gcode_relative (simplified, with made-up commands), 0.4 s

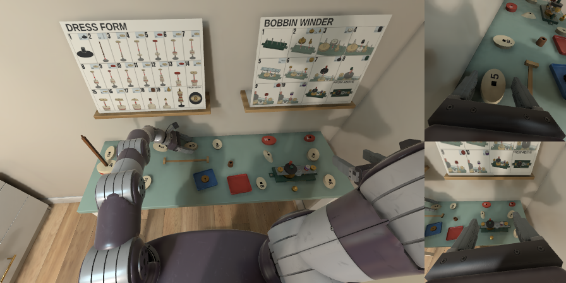R 287 -411 359, 85 -3 -52, 8 -98 18, 75. L 621 87 23, 13 -79 -60, -99 -15 -1, 74. Base. Camera 19 -4 787, 63 -3 -78, -4 -100 0

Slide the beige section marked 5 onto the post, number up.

T2 G91 G1 X0.1 Y0.0 Z0.0 A0.0 B0.1 C-0.5 S49.0
